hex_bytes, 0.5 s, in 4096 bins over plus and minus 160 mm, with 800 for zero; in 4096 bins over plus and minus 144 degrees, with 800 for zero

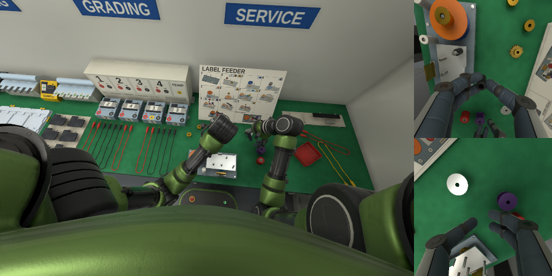R 237 700 310, 0 100 -1, 80 0 -60, 17, tips 0 -18 145, 12 17 146, -12 17 146. L 59 652 304, 0 100 1, 12 -1 99, 5, tips 0 12 145, 12 -10 146, -12 -11 146. Base. Camera 785, 0 91 42, 100 0 0

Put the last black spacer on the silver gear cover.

800800800800800800DD98008008008008008008008008004E040C8457FC802815FFF800800800800800800800800800800800800
